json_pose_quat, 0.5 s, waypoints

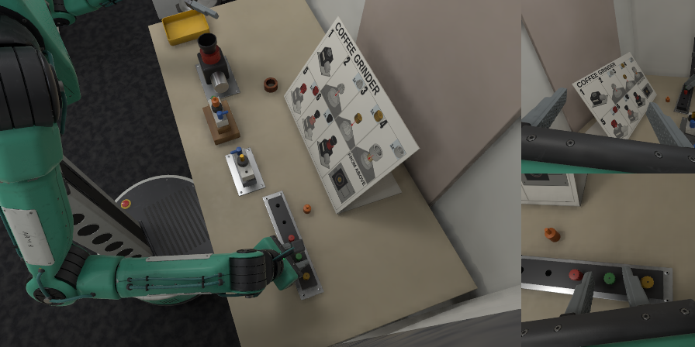R 368 -525 48, 61 4 -79, 7 -100 0, 39. L 525 72 326, 44 -90 -7, -85 -39 -36, 110. Base. Camera 231 -695 944, 17 41 -90, 87 -50 -6
{"right": {"position": [0.368, -0.525, 0.048], "rotation": [0.010, -0.946, -0.033, -0.321], "gripper": 0.039}, "left": {"position": [0.525, 0.072, 0.326], "rotation": [0.249, 0.540, -0.494, 0.634], "gripper": 0.110}, "base": [0.000, 0.000, 0.000]}

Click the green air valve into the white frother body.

{"right": {"position": [0.370, -0.526, 0.042], "rotation": [0.009, -0.946, -0.034, -0.322]}}
